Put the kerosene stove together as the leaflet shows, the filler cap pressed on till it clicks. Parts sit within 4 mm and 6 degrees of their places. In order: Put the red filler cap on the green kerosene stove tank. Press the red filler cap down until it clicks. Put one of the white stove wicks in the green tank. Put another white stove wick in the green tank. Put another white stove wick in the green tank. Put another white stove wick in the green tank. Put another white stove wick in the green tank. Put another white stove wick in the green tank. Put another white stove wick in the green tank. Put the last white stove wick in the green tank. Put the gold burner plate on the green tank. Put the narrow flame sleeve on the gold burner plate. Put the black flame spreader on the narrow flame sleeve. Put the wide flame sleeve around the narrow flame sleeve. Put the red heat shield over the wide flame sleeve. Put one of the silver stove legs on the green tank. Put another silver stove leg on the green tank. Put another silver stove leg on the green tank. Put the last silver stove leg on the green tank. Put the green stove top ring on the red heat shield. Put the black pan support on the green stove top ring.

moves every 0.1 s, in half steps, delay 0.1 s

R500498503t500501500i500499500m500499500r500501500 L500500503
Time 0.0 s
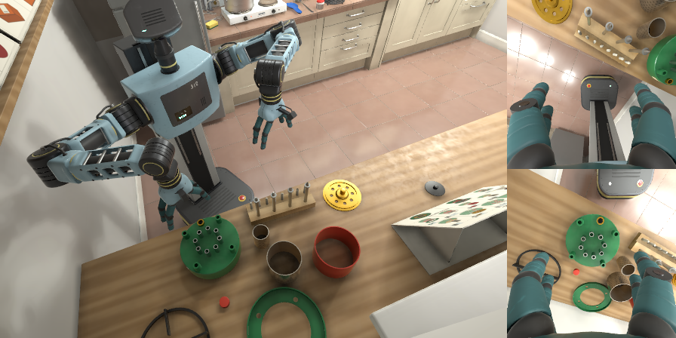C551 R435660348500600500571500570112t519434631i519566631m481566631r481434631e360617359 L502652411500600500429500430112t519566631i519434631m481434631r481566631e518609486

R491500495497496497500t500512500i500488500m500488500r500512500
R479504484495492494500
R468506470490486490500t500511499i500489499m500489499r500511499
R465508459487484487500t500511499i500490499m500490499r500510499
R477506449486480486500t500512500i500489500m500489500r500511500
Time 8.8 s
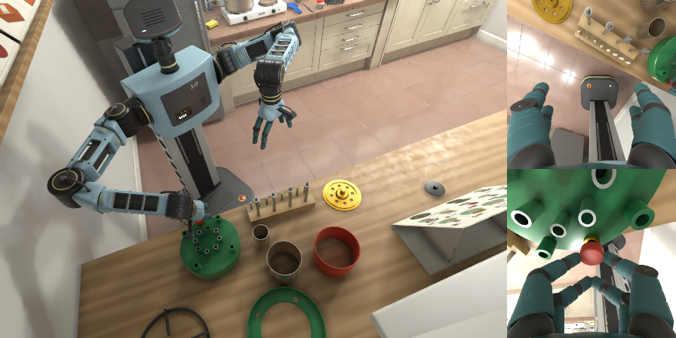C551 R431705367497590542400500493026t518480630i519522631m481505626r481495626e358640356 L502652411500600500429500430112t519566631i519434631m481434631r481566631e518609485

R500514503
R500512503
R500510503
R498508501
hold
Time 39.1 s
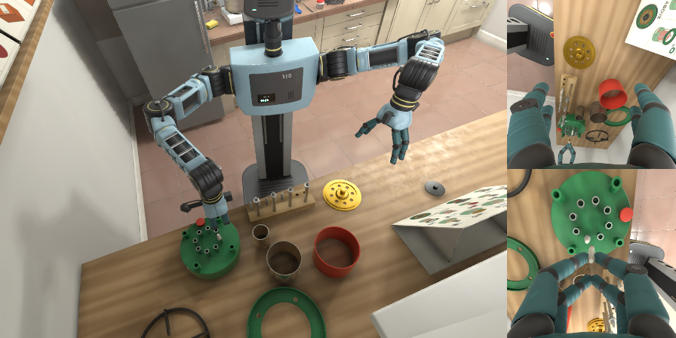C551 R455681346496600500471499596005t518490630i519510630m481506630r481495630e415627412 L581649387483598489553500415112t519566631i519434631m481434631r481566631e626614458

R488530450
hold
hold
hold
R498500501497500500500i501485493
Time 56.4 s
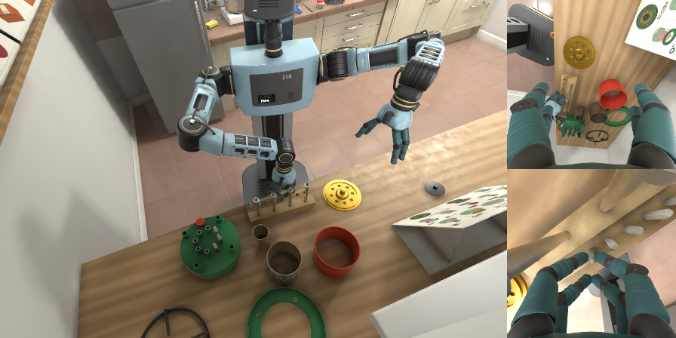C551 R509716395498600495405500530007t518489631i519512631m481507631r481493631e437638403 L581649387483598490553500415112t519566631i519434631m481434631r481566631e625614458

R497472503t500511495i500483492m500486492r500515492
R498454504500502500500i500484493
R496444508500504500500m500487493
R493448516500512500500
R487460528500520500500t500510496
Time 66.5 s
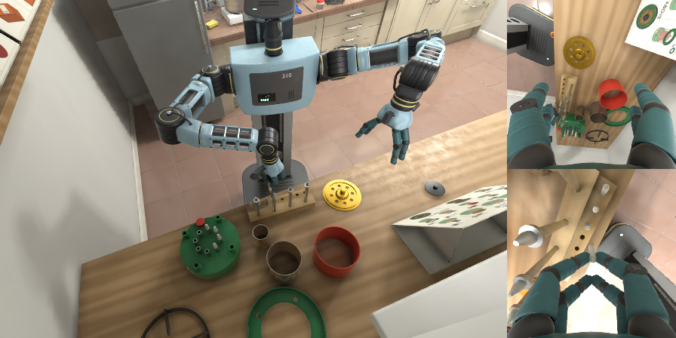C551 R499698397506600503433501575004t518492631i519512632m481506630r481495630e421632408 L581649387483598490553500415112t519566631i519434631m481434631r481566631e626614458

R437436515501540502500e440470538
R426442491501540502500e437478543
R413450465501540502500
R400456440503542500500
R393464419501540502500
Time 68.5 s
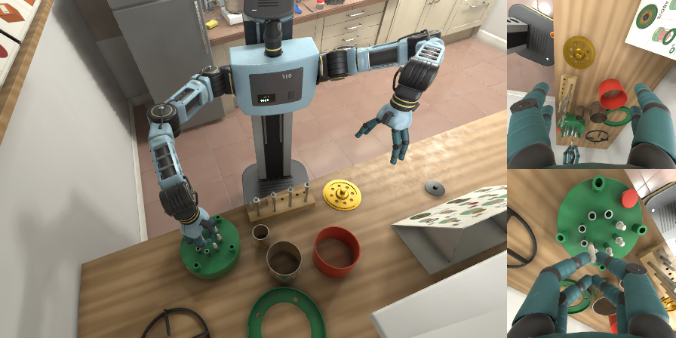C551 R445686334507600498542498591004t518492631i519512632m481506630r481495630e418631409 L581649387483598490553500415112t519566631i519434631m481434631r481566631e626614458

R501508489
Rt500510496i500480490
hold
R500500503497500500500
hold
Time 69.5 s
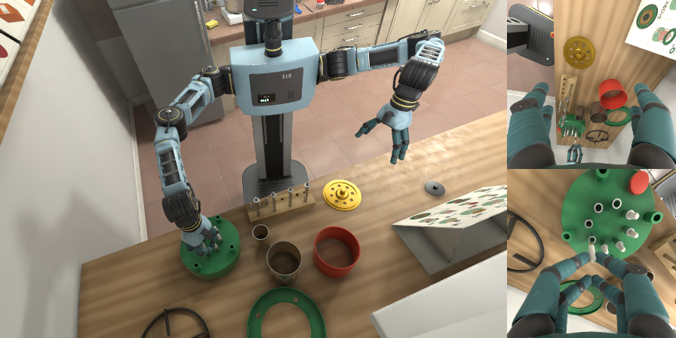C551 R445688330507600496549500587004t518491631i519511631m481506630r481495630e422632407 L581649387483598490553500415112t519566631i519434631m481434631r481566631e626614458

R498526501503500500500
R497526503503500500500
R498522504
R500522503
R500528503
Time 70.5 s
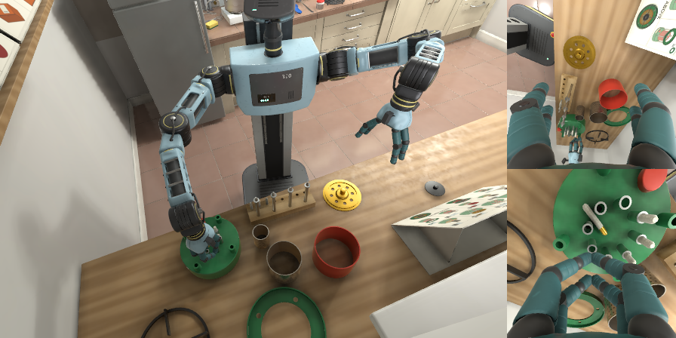C551 R445701330506600498549499587000t518495630i519506629m481506630r481495630e424638406 L581649387483598490553500415112t519566631i519434631m481434631r481566631e626614458

Rt500489501i500511502m500511501r500489501
Rt500489501r500489501
Ri500508501
Rm500504501
Ri500502500
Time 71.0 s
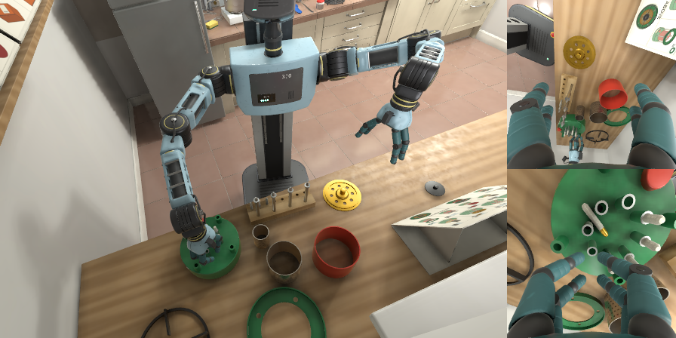C551 R445702330506600498549499587018t518483631i519517631m481516631r481483631e424638406 L581649387483598490553500415112t519566631i519434631m481434631r481566631e626614458

hold
hold
R498498504
hold
hold
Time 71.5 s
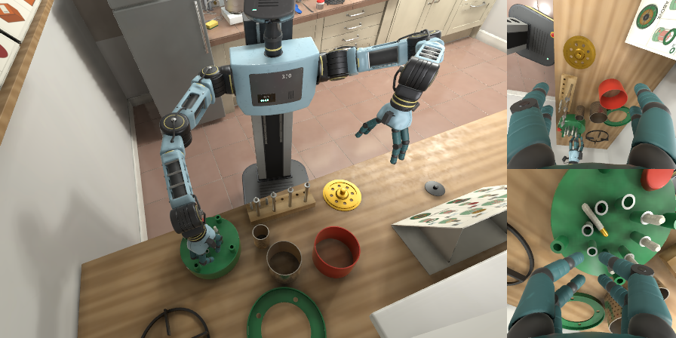C551 R445702330506600498549499587019t518482631i519517631m481517631r481483631e424638406 L581649387483598490553500415112t519566631i519434631m481434631r481566631e626614458

hold
R500480503
R498462504
R497442505500496500500
R494436505500488500500t500499500i500502500m500502500r500498500
R486440508501474502500
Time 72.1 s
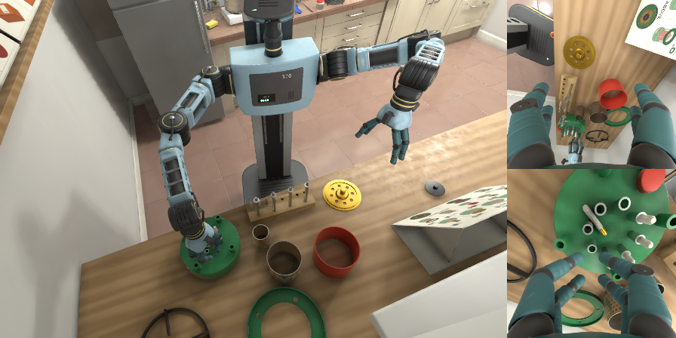C551 R445696331506600498548499587019t518482631i519517631m481517631r481483631e423635407 L581649387483598490553500415112t519566631i519434631m481434631r481566631e626614458

R478448510500460503500t500499500
R467460514501446504500
R460470514501436504500
R453484515501432504500
R450494515501430504500
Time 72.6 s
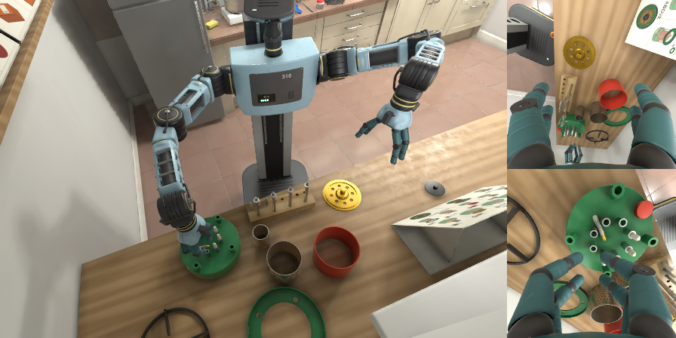C551 R441688332505600499524500597022t518481631i519519631m481519631r481481631e421632408 L581649387483598490553500415112t519566631i519434631m481434631r481566631e626614458

R448510511501430504500
R448524509498430504500
R453542502498430504500
R456556497498432504500
R467558494498440504500
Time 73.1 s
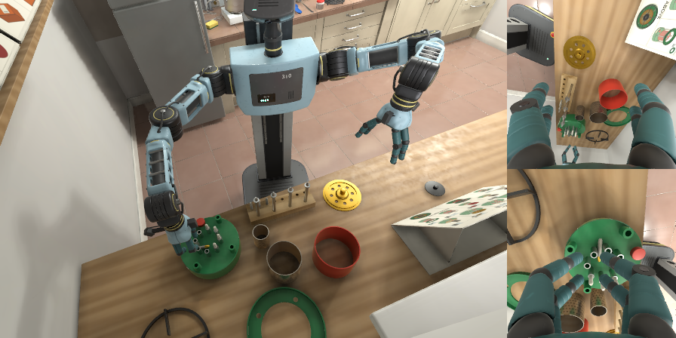C551 R431690334502600501476500597022t518481631i519519631m481519631r481481631e417633409 L581649387483598490553500415112t519566631i519434631m481434631r481566631e626614458

R475552492498452504500
R485536494497470503500
R493520498498484501500
R498506501
hold
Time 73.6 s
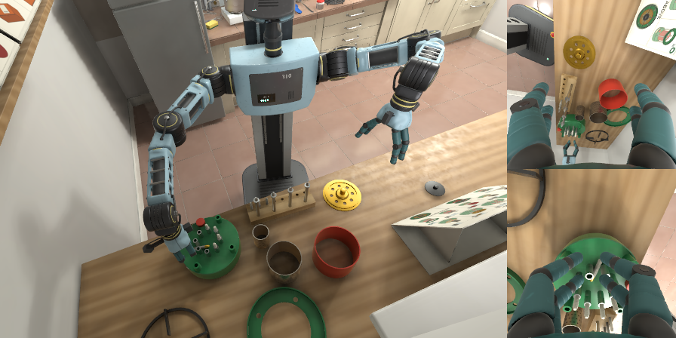C551 R426699332500600500448500585022t518481631i519519631m481519631r481481631e419638408 L581649387483598490553500415112t519566631i519434631m481434631r481566631e626614458

hold
hold
R501514502
R503528503
R503546503
R501552504
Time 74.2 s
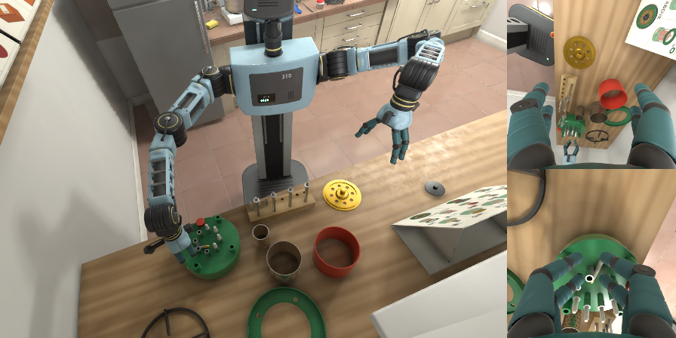C551 R426702332500600500447500585022t518481631i519519631m481519631r481481631e420639408 L581649387483598490553500415112t519566631i519434631m481434631r481566631e626614458

R500548503
R500540503
R500524503
R500514503
hold
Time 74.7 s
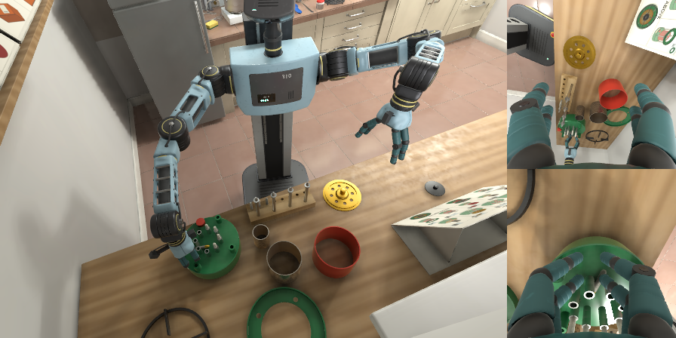C551 R426710332500600500447500585022t518481631i519519631m481519631r481481631e421643408 L581649387483598490553500415112t519566631i519434631m481434631r481566631e626614458

hold
R501504502
hold
Rm500501501
hold
R497504503
R490502500
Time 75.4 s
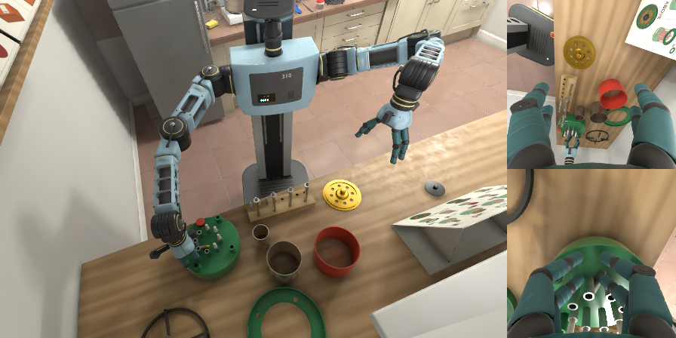C551 R426710332500600500447500585022t518481631i519519631m481518631r481481631e422643407 L581649387483598490553500415112t519566631i519434631m481434631r481566631e626614458

R482502499m500502501
R478500498
R480500498m500502501
R487498500m500500501
Rm500499500
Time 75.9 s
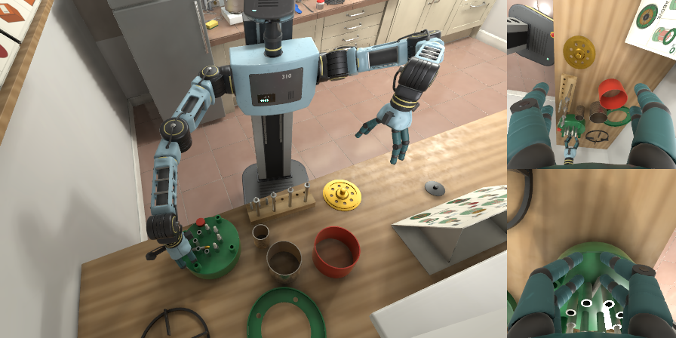C551 R423711331500600500447500585022t518481631i519519631m481520631r481481631e423644407 L581649387483598490553500415112t519566631i519434631m481434631r481566631e626614458

R498498504
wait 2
R503496503
R508492504
R517492505
R523494507
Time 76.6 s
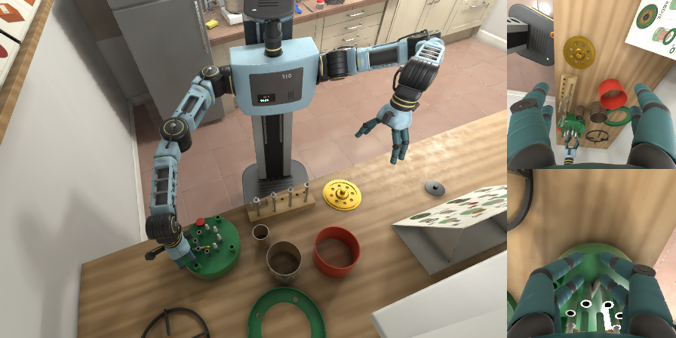C551 R423710331500600500447500585022t518481631i519519631m481519631r481481631e422643407 L581649387483598490553500415112t519566631i519434631m481434631r481566631e626614458

R521498506
R514502504
R505506503
R503510503
R500510503
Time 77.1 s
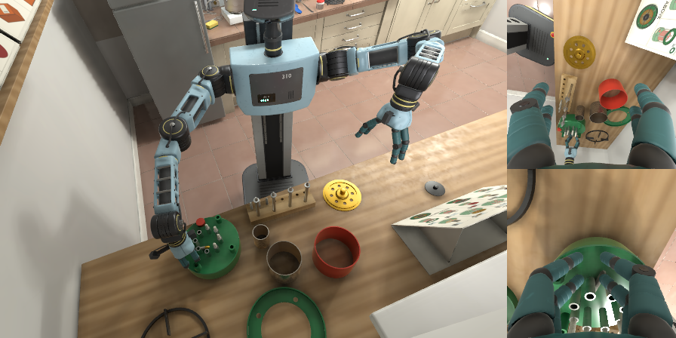C551 R426710332500600500447500585022t518481631i519519631m481519631r481481631e422643407 L581649387483598490553500415112t519566631i519434631m481434631r481566631e626614458

R496510501
R490510500
R483508498
R480508498
R480506498m500498500
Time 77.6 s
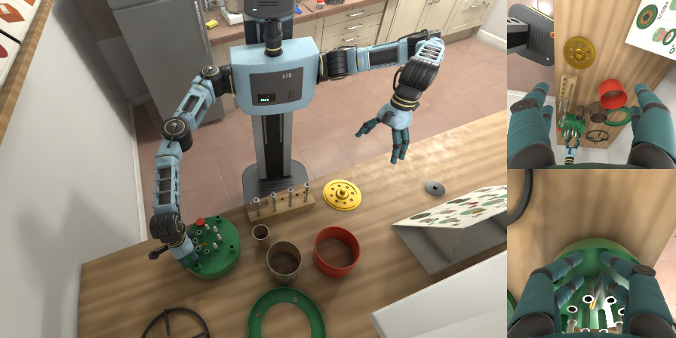C551 R425711332500600501447499585022t518481631i519519631m481520631r481481631e423644407 L581649387483598490553500415112t519566631i519434631m481434631r481566631e626614458

hold
hold
hold
hold
hold
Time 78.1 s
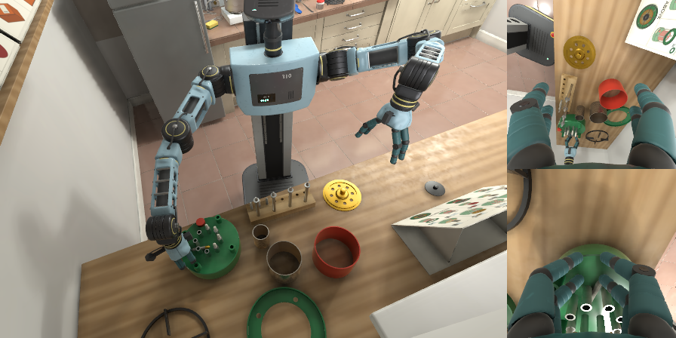C551 R422712331500600500447500585022t518481631i519519631m481519631r481481631e424644407 L581649387483598490553500415112t519566631i519434631m481434631r481566631e626614458

R494496512497508505500
R492496519495516507500
R494498525493516508500
R502500524497512505500
R511502520
R514504514498504501500
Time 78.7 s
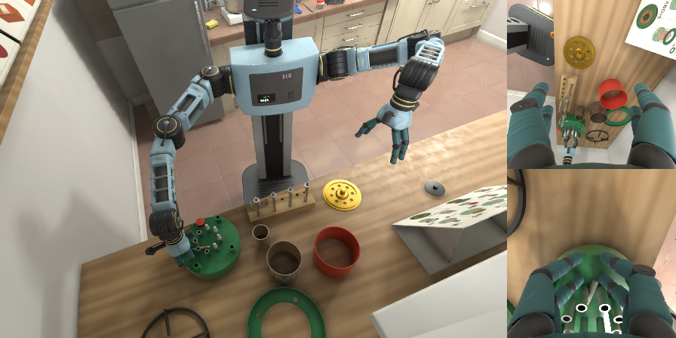C551 R422712334496600497454500589022t518481631i519519631m481519631r481481631e415642411 L580649387483598490553500415112t519566631i519434631m481434631r481566631e626614458

R513504510500502500500
hold
Rm500501500
hold
hold
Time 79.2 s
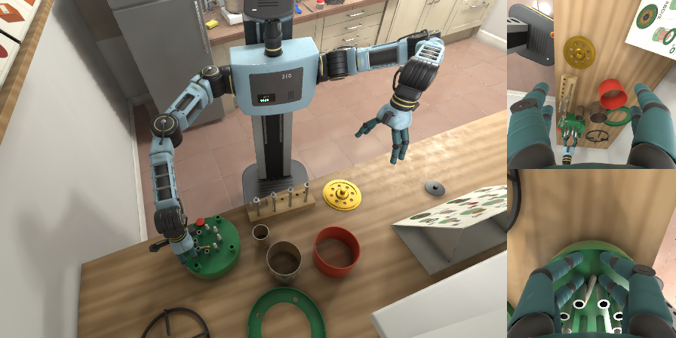C551 R423712335495600498455500589022t518481631i519519631m481518631r481481631e414642411 L581649387483598490553500415112t519566631i519434631m481434631r481566631e626614458

R503498503
R505498503t500505500i500495500m500496500r500504500
R505500503
Rt500505500m500496500r500504500
Rt500505500i500495500m500495500r500504500
Rt500505500r500504500
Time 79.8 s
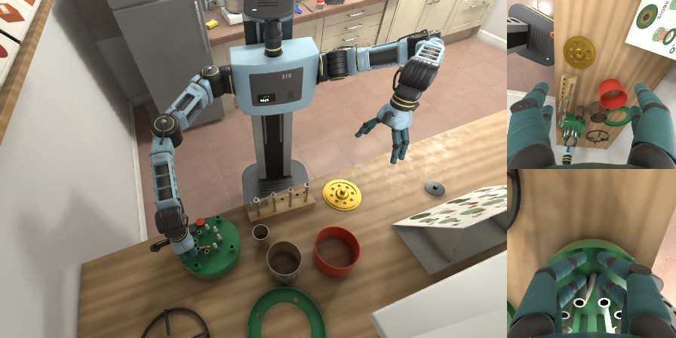C551 R424712335495600498455500589012t518487631i519515631m481516631r481485631e414642411 L581649387483598490553500415112t519566631i519434631m481434631r481566631e626614458

Rt500505500i500495500m500495500r500504500
R501502502t500505500i500495500m500494500r500504500
Rt500505500i500495500r500504500
Ri500495500m500493499r500504500
Ri500496500m500492499r500505500
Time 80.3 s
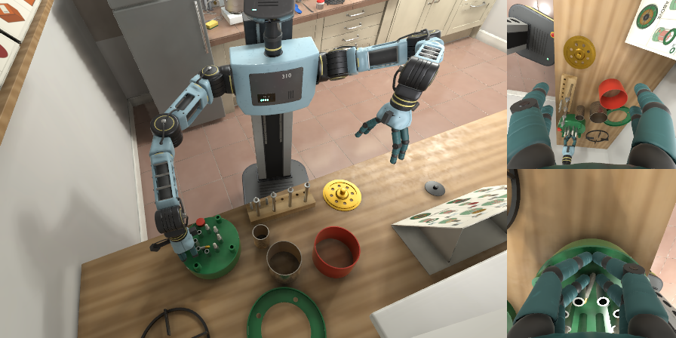C551 R424712336495600498455500589000t518494631i519508631m481514632r481490631e414642411 L581649387483598489553500415112t519566631i519434631m481434631r481566631e626614458

Ri500498499m500495498r500502499
Rt500504498i500495497m500492496r500505497
hold
Rt500504498i500494498m500491497r500505498
hold
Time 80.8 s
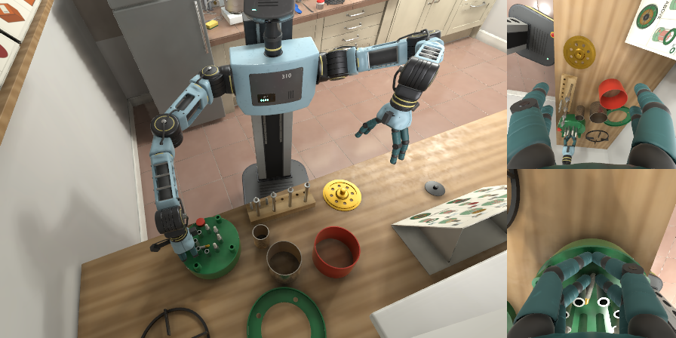C551 R424712335495600498455500589000t518495631i519507631m481513631r481492630e414642411 L581649387483598490553500415112t519566631i519434631m481434631r481566631e626614458

R501500502i500494498
R500498500
R497496500i500495498
R493494498
R489492499
R486492498t500503499
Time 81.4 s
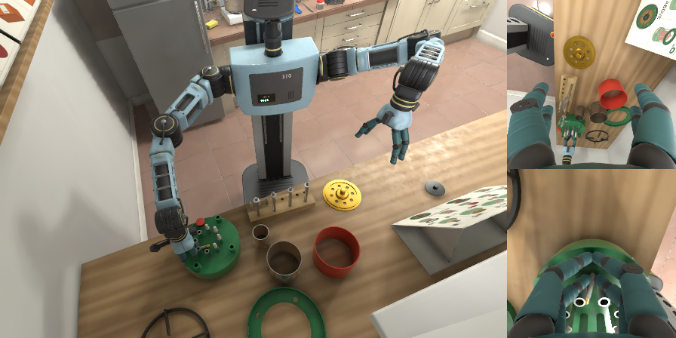C551 R424712335495600498455500589000t518495631i519507631m481511631r481491631e414642411 L581649387483598490553500415112t519566631i519434631m481434631r481566631e626614458

R483494498
R486496498
R492498499i500496498
hold
hold
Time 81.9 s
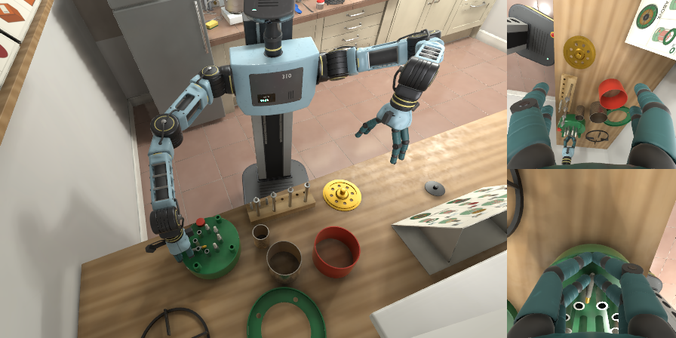C551 R421711334495600498455500589000t518495631i519507631m481511631r481491631e415642411 L581649387483598490553500415112t519566631i519434631m481434631r481566631e626614458

Rt500502499
hold
Ri500496498
hold
R500500503
R500502503
R500504503t500498499i500500499m500497498r500502499
Rt500491500i500507500m500503500r500496500
R500502503t500487500i500511500m500506500r500493500
Rm500506500r500493500
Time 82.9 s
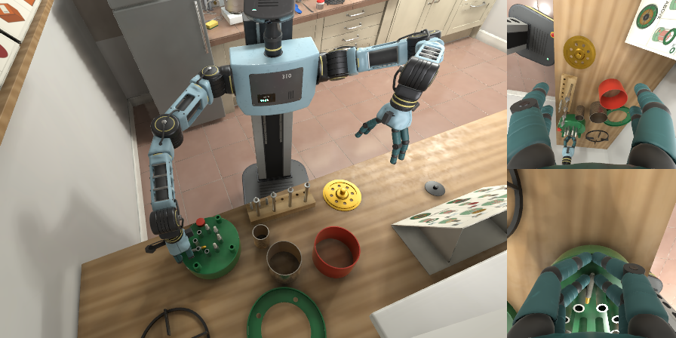C551 R421712334495600498455500589001t518492631i519509631m481512631r481489631e415642411 L581649387483598490553500415112t519566631i519434631m481434631r481566631e626614458

Rt500495500
Ri500502500r500498500
hold
Rt500501500
Ri500499500
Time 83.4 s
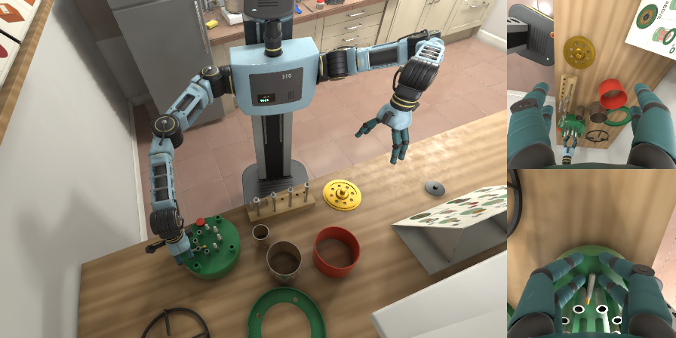C551 R421712334495600498455500589020t518482631i519518631m481517631r481483631e415642411 L581649387483598490553500415112t519566631i519434631m481434631r481566631e626614458

hold
hold
R501500504500510500500
R501500507500520497500
R501500507500526497500
R499500508500526497500
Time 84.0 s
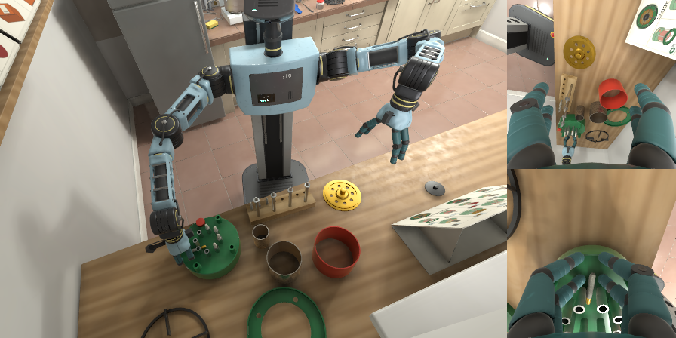C551 R421712334495600498459500591019t518483631i519517631m481517631r481483631e415642411 L581649387483598490553500415112t519566631i519434631m481434631r481566631e626614458

R499498506502520499500
Rt500504500i500496500m500495500r500505500
hold
R500500503t500505500i500496500m500495500r500505500
Rt500505500i500496500m500495500r500505500
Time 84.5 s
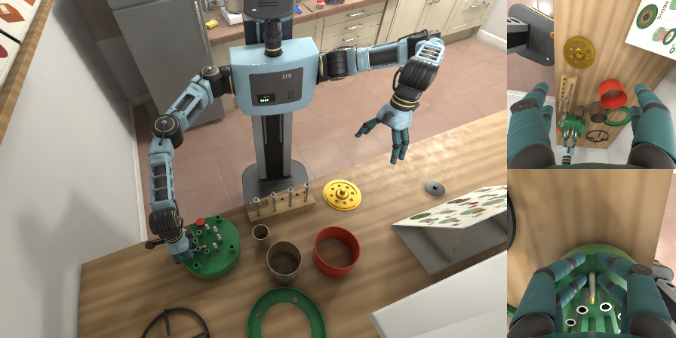C551 R421712335497600499470500596013t518485631i519515631m481514631r481486631e415643411 L581649387483598490553500415112t519566631i519434631m481434631r481566631e626614458

Rt500505500i500496500m500495500r500505500
Rt500505500i500496500m500495500r500505500
Rt500505500i500496500m500500499r500501499
Rt500504500i500496500m500501499r500501499
Rt500503500i500496500
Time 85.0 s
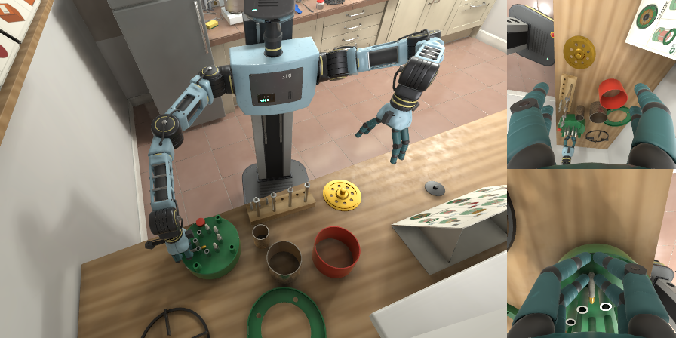C551 R421712335497600499471500596000t518494631i519509631m481511631r481489632e415643411 L581649387483598490553500415112t519566631i519434631m481434631r481566631e626614458

Rt500501500i500499500m500498500r500502500
Rt500503498i500495497m500493498r500507497
R497496503i500496498m500494498r500507498
R493494501i500496498
R484490500
